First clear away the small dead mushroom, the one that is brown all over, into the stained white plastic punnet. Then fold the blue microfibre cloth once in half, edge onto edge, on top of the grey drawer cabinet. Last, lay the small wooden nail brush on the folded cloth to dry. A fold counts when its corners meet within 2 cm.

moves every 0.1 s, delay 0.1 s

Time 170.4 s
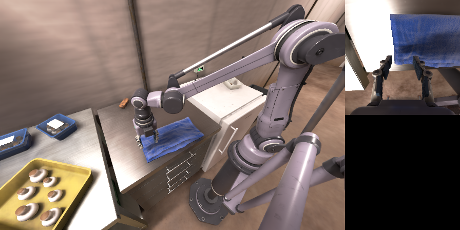C543 R469612325494600501589505545055

R474491544502509508500
R475492545502509508500
R475493545502509508500
R474494544502509508500
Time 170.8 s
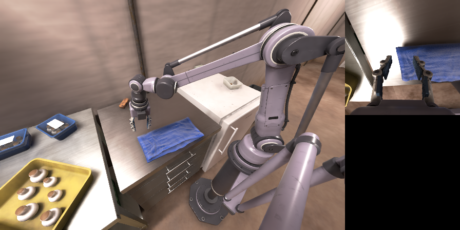C543 R458608345484599505594514532055

R474495545502509508500
R474496545502509508500
R474498545502509508500
R474498545502509508500
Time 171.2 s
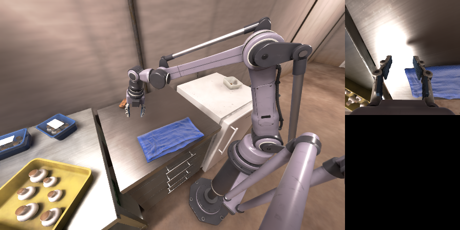C543 R446606364473596510595524520055

R474499545502510508500
R474500545502510508500
R474501545502509508500
R475502545502509508500
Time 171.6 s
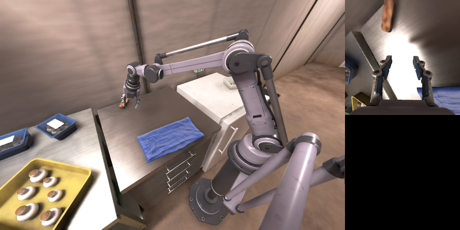C543 R435606384465592516594535507055

R475503543502509508500
R479504537502507507500
R484503528502505505500
R491501515501503503500
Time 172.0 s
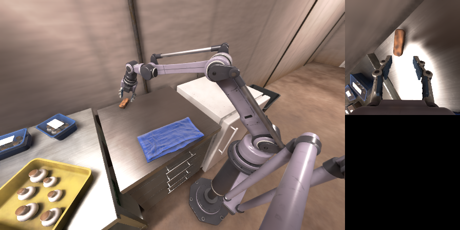C543 R425607403457587523589545496055

hold
R500500500
hold
R500501499501500499505
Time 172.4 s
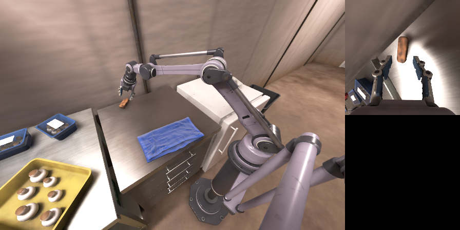C543 R422608407456586525588547494055

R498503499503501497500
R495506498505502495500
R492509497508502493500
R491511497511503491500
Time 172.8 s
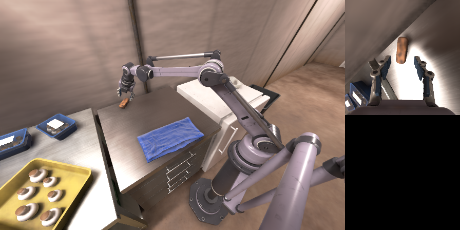C543 R421610406461587531590543495060

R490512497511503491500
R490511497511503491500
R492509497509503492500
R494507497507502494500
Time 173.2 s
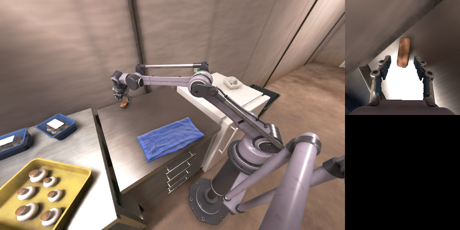C543 R417614404474585546595531497060

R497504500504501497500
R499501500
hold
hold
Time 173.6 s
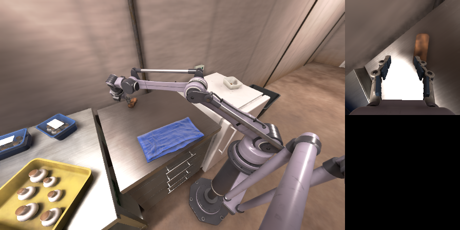C543 R416616404478583551596527497060

hold
R500492500
R501484500
R506485501
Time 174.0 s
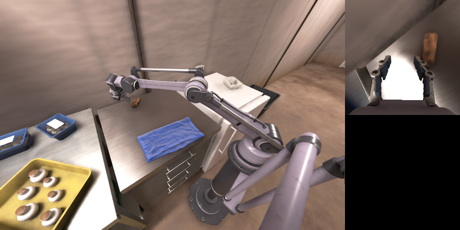C543 R416613404478583551596527497060

R513490503
R518495504496501497500
R521499504493503494500
R523504504492504493500
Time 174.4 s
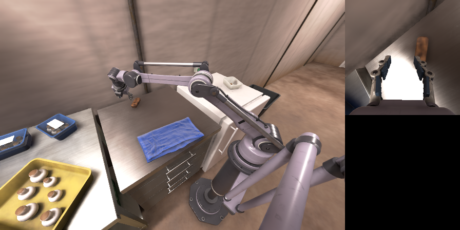C543 R422610405481586548597524495060

R522508504491504492500
R519509503492503493500
R513508502495502495500
R507505502
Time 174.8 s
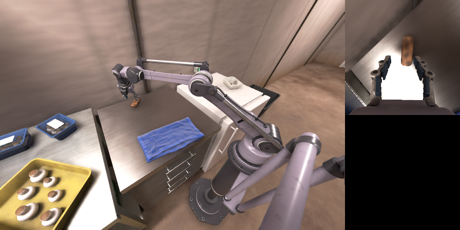C543 R431613407492592538598513488060

R502501500499501499500
hold
R500500500
R500501501
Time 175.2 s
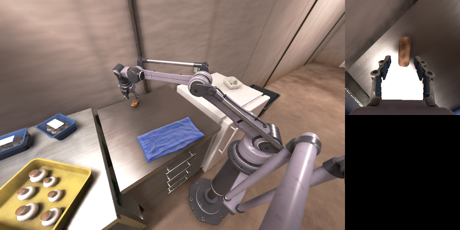C543 R432614407494593537598511487060

R501507503500501500500
R502513504
R501517506500501499500
R500517506
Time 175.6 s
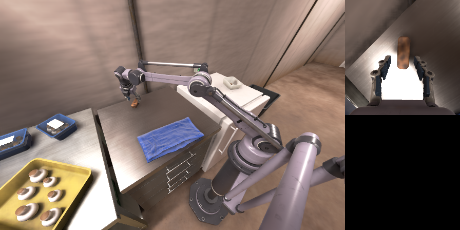C543 R432617408495593537598511486060

R500515506
R500512505
R500507503
hold
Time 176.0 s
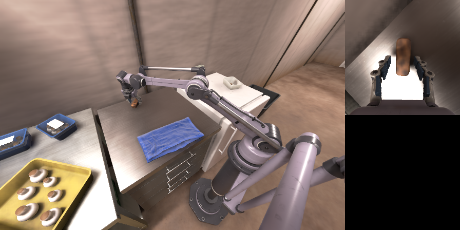C543 R432623411496593537598510485060

hold
hold
R500500500500500500466
hold
hold
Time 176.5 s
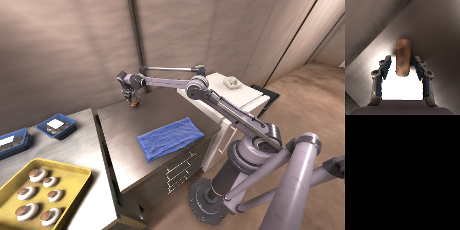C543 R432624411496593537598510485051

hold
hold
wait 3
R504490496
R508480491
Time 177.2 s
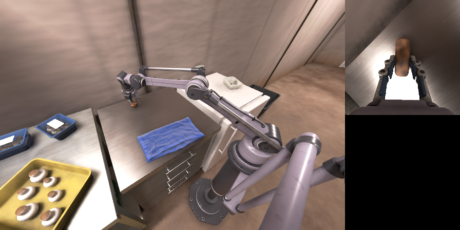C543 R432624411496593537598510485037

R514473484500500499500
R520469479500500498500
R526474472500500498500
R531483467499501498500
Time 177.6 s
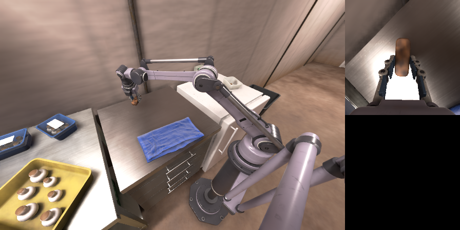C543 R438613405497593537598509485037

R534491464499501498500
R535497463500500498500
R534500463500500498500
R534500463499500498500
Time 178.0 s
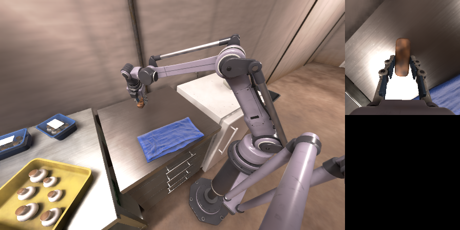C543 R452608389499593537599507485037

R534499463499500497500
R534499464
R534499464499500498500
R535500463499500498500
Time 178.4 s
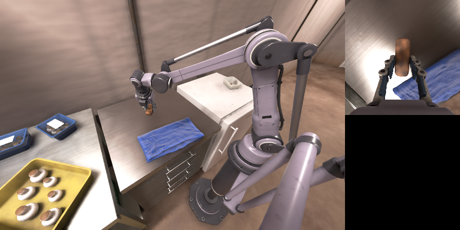C543 R467607373501593537599504485037

R534500463499501498500
R534501464500501498500
R530505468500500498500
R526511473499500498500
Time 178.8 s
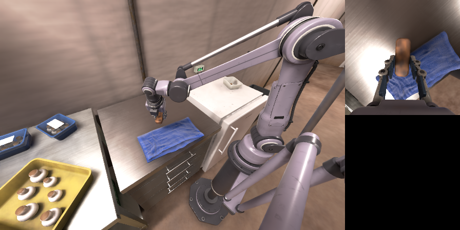C543 R482607357504593536599502485037

R521516478
R516519482
R512519487
R508516491
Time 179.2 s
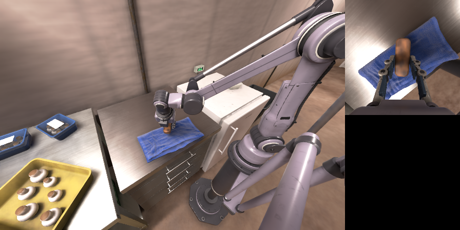C543 R492614347505593536599500485037

R504509495
R501503498
hold
hold
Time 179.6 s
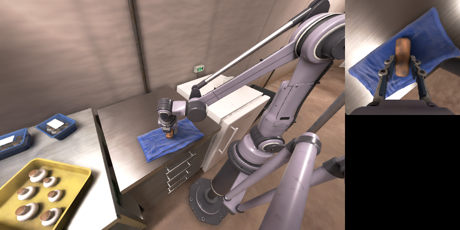C543 R494619344505593535599500485037

R500501500
R500503500
R500505500
R500506500
R500505500
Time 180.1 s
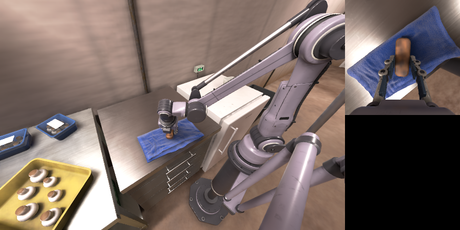C543 R495620344505593535599500485037

R500505500
R500500500
hold
hold
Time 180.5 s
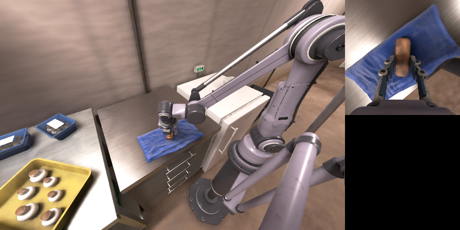C543 R495621345506593536599500484037

hold
hold
hold
R501492500500496500500
R504485500500491500500
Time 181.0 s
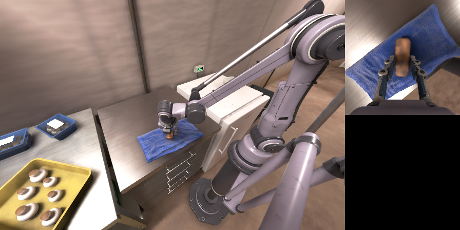C543 R495621345505593535599500485037

R512484499500487500500
R520486497500485500500
R526492496500484500500
R530499496500484500500
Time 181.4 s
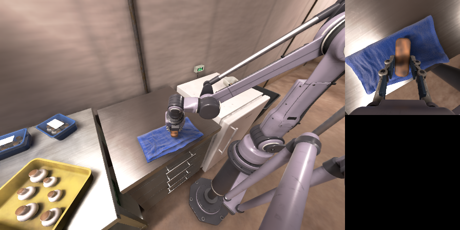C543 R501614344498593535600500506037

R532502496500484500500
R532502496500485500500
R530502496500486500500
R528501497501487500500
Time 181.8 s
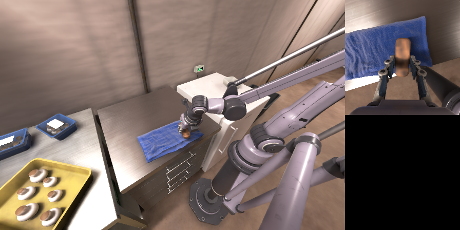C543 R515614342489593534596500529037

R521501498501489500500
R514501498500493500500
R507500499500497499500
hold
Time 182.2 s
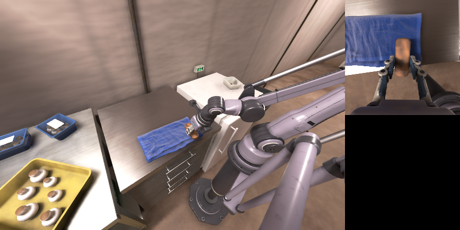C543 R523615341485593533591500542037

R500500500500500500500
hold
R500500500500499500500
R501500502500497500500
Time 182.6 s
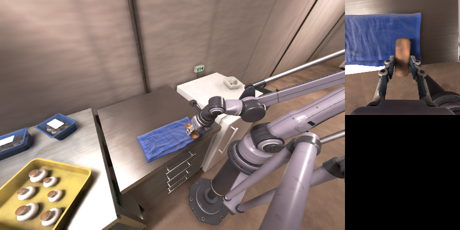C543 R523615341485593533590500543037

R503501504500494500500
R505501507500489500500
R506501509500486500500
R507502510500485501500
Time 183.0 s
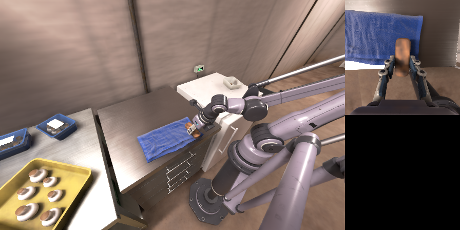C543 R525615343481593530584500554037

R507502510501484501500
R506502509501485500500
R506501508501486499500
R505501507500489499500
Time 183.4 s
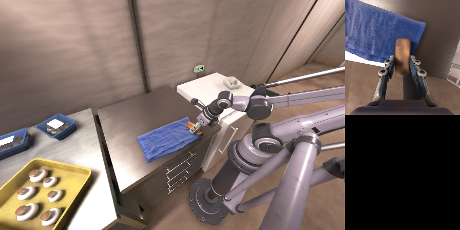C543 R528616348474593525570500571037

R503501505500493500500
R501500502500496500500
hold
hold
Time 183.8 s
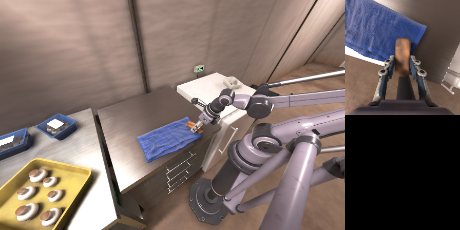C543 R529616349472593523563500578037

hold
R500502501
R501505501
R501506501
R500505501
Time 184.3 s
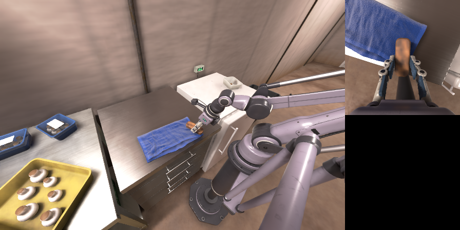C543 R529617350472593523563500578037

R500505501
R501505501
R501505501
R500505501
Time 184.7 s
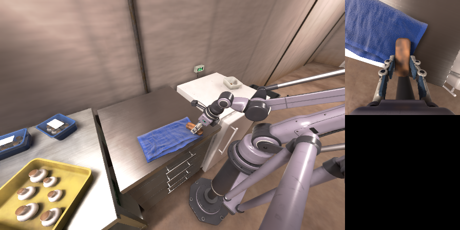C543 R529620350472593523563500578037

R500506502
R500499500
hold
hold
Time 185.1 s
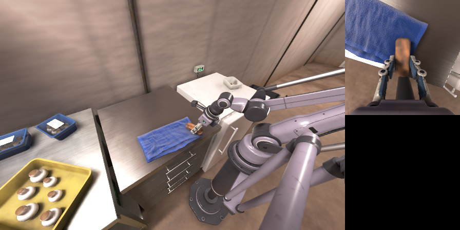C543 R529620350472593523563500578037

hold
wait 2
R500500500500500500521
hold
hold
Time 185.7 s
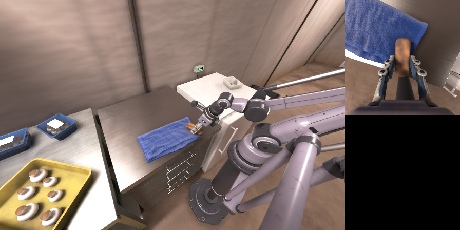C543 R529620350472593523563500578043

hold
hold
hold
R499489501
R499476501
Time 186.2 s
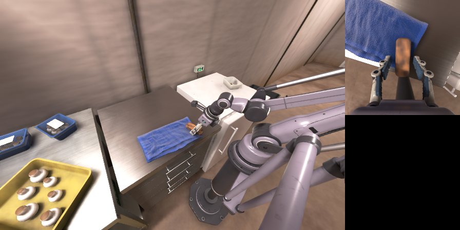C543 R529620350472593523563500578058

R498467499
R495463498
R487465495
R479469492
